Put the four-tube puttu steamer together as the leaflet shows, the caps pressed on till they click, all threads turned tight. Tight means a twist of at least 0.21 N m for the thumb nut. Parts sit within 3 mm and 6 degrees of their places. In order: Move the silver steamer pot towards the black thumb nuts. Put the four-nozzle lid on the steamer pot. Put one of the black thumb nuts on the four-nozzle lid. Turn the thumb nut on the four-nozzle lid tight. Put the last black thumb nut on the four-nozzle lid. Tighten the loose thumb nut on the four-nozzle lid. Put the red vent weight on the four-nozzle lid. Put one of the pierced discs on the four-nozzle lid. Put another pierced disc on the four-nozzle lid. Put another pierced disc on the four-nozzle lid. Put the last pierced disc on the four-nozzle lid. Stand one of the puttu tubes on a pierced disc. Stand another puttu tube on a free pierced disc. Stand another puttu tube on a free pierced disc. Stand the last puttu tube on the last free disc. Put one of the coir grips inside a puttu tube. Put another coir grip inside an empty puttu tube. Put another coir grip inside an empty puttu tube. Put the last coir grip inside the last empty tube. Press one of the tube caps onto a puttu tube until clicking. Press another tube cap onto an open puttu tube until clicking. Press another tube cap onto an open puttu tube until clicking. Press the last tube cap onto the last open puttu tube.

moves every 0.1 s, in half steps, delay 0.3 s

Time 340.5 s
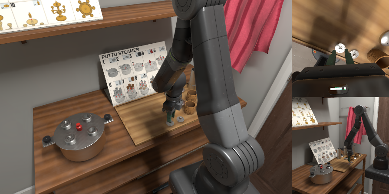C539 R531661405500600500554500584028e533517368

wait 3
R502504500
R502512499
R502520499
R500524498
R500520500
R500514498
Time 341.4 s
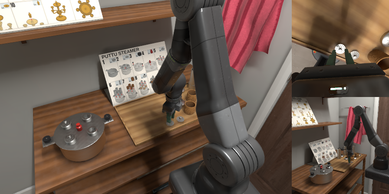C539 R531665405500600500554500584028e531519371

R502506499
hold
hold
R500498498500500500479
hold
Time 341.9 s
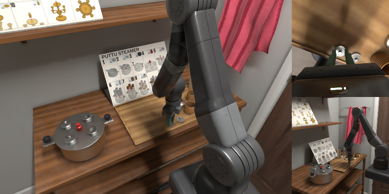C539 R531667405500600500554500584028e530522374

hold
hold
hold
hold
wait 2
R500486498
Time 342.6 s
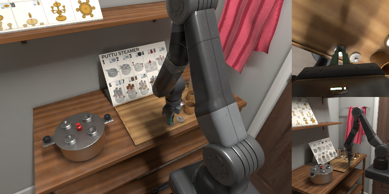C539 R531667405500600500554500584012e530521373

R497472497
R484454496
R468442495
R445438491
R423442488
R411450487
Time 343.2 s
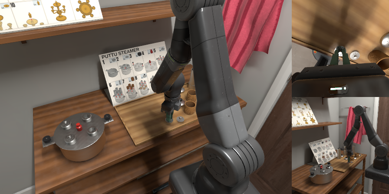C539 R526656404500600500554500584012e532516365

R407458486
R405464485
R402468487
R402470487
R403472485
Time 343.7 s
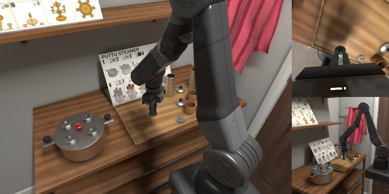C539 R503645401500600500554500584012e528512352

R401472485
R401472485
R403472485
R402474487
R402476487
